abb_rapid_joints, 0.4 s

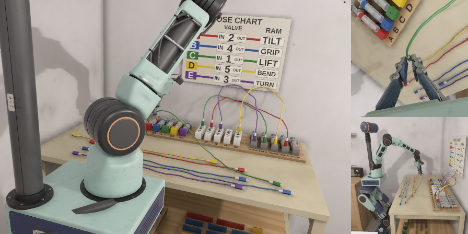R joints -139 -38 -120 104 -27 43 64, 553 108 932, 18 28 -94, -56 -76 -33, 13. Torso joints 296. Camera -521 -281 1295, 92 24 -31, 28 -96 7
MoveAbsJ [-139.2,-38.1,-119.5,104.3,-27.5,43.2,63.7], vmax, fine, tool0;
g_MoveTo 12.6;
Set_torso [296.0];

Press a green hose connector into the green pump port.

MoveAbsJ [-145.6,-39.5,-122.2,102.6,-53.8,39.6,64.9], vmax, fine, tool0;
g_MoveTo 6.1;
Set_torso [296.8];
